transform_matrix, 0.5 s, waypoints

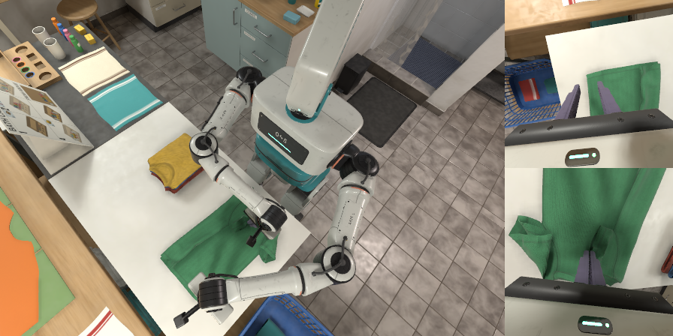R 345 88 26, 0 -26 -97, 0 -97 26, 3. L 633 171 92, 16 -4 -99, -1 -100 3, 43. Base. Camera 553 207 980, -35 -26 -90, -70 71 7
right matrix: 1.000 0.000 0.001 0.345 0.000 -0.965 -0.262 0.088 0.001 0.262 -0.965 0.026; gripper: 0.003
left matrix: 0.987 -0.007 0.160 0.633 -0.001 -0.999 -0.035 0.171 0.161 0.034 -0.986 0.092; gripper: 0.043
base: 0.000 0.000 0.000

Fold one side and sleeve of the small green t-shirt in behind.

right matrix: 1.000 0.000 0.001 0.345 0.000 -0.963 -0.271 0.091 0.001 0.271 -0.963 0.024; gripper: 0.013
left matrix: 0.987 -0.007 0.160 0.633 -0.002 -0.999 -0.035 0.171 0.161 0.035 -0.986 0.093
